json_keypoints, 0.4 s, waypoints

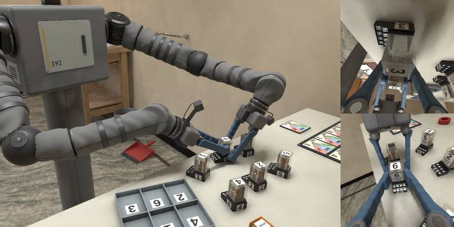R 584 229 51, 42 76 -50, 87 -49 0, 34. L 601 260 22, -24 -44 -87, 88 -48 0, 39. Camera 973 -427 476, -63 68 -39, 73 69 1
{"right": {"points": [533.8, 138.3, 110.8, 561.0, 242.4, 51.3, 607.8, 216.3, 51.2]}, "left": {"points": [630.3, 312.8, 126.2, 627.1, 246.0, 22.3, 575.6, 274.4, 22.3]}}

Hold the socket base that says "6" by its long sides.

{"right": {"points": [534.2, 137.9, 110.4, 553.0, 247.0, 51.2, 617.3, 211.0, 51.3]}, "left": {"points": [629.6, 312.5, 125.2, 633.1, 242.0, 21.3, 568.3, 277.8, 21.2]}}
